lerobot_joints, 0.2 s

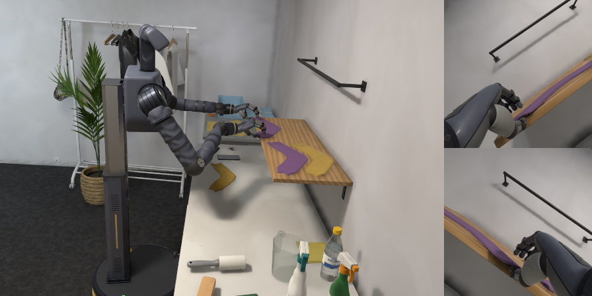R joints 32 14 -56 103 -45 -61 69, 624 -36 442, 81 3 -58, 58 2 81, 24, tips 15 29 123, 21 67 125, 4 70 125, -13 66 122, -27 68 109. L joints 25 51 -31 92 28 1 29, 672 265 441, 76 -29 -58, -54 21 -81, 22, tips 16 -29 123, 21 -65 125, 4 -68 125, -13 -65 122, -28 -67 109. Torso joints 831. Base. Camera 77 -1829 1042, 18 92 -35, 98 -17 6
{"right_j1.pos": 32.4, "right_j2.pos": 14.5, "right_j3.pos": -55.7, "right_j4.pos": 103.3, "right_j5.pos": -45.0, "right_j6.pos": -61.0, "right_j7.pos": 68.7, "right_grip.pos": 25, "right_thumb_x.pos": 15.5, "right_thumb_y.pos": 29.2, "right_thumb_z.pos": 123.3, "right_index_x.pos": 21.0, "right_index_y.pos": 67.4, "right_index_z.pos": 124.8, "right_middle_x.pos": 3.8, "right_middle_y.pos": 69.6, "right_middle_z.pos": 124.8, "right_ring_x.pos": -12.8, "right_ring_y.pos": 66.2, "right_ring_z.pos": 121.8, "right_little_x.pos": -27.3, "right_little_y.pos": 68.2, "right_little_z.pos": 109.4, "left_j1.pos": 24.6, "left_j2.pos": 50.8, "left_j3.pos": -30.7, "left_j4.pos": 92.0, "left_j5.pos": 27.5, "left_j6.pos": 0.8, "left_j7.pos": 28.5, "left_grip.pos": 23, "left_thumb_x.pos": 15.7, "left_thumb_y.pos": -29.3, "left_thumb_z.pos": 123.4, "left_index_x.pos": 21.0, "left_index_y.pos": -65.0, "left_index_z.pos": 125.0, "left_middle_x.pos": 4.1, "left_middle_y.pos": -68.2, "left_middle_z.pos": 125.1, "left_ring_x.pos": -12.7, "left_ring_y.pos": -65.0, "left_ring_z.pos": 122.0, "left_little_x.pos": -27.6, "left_little_y.pos": -66.8, "left_little_z.pos": 109.3, "t1.pos": 830.7, "forward.pos": 0.0, "left.pos": 0.0, "turn_left.pos": 0.0}

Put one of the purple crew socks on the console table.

{"right_j1.pos": 32.5, "right_j2.pos": 14.3, "right_j3.pos": -55.8, "right_j4.pos": 103.3, "right_j5.pos": -44.9, "right_j6.pos": -61.1, "right_j7.pos": 68.6, "right_grip.pos": 19, "right_thumb_x.pos": 15.5, "right_thumb_y.pos": 33.8, "right_thumb_z.pos": 122.8, "right_index_x.pos": 21.0, "right_index_y.pos": 64.6, "right_index_z.pos": 124.9, "right_middle_x.pos": 3.8, "right_middle_y.pos": 67.1, "right_middle_z.pos": 124.9, "right_ring_x.pos": -12.8, "right_ring_y.pos": 63.4, "right_ring_z.pos": 121.8, "right_little_x.pos": -27.3, "right_little_y.pos": 65.4, "right_little_z.pos": 109.4, "left_j1.pos": 24.5, "left_j2.pos": 51.1, "left_j3.pos": -30.7, "left_j4.pos": 92.0, "left_j5.pos": 27.6, "left_j6.pos": 0.9, "left_j7.pos": 28.6, "left_grip.pos": 20, "left_thumb_x.pos": 15.7, "left_thumb_y.pos": -32.6, "left_thumb_z.pos": 123.0, "left_index_x.pos": 21.0, "left_index_y.pos": -62.2, "left_index_z.pos": 124.7, "left_middle_x.pos": 4.1, "left_middle_y.pos": -64.7, "left_middle_z.pos": 125.1, "left_ring_x.pos": -12.7, "left_ring_y.pos": -62.9, "left_ring_z.pos": 122.0, "left_little_x.pos": -27.6, "left_little_y.pos": -65.1, "left_little_z.pos": 109.3, "t1.pos": 830.7, "forward.pos": 0.2, "left.pos": 0.0, "turn_left.pos": 0.0}
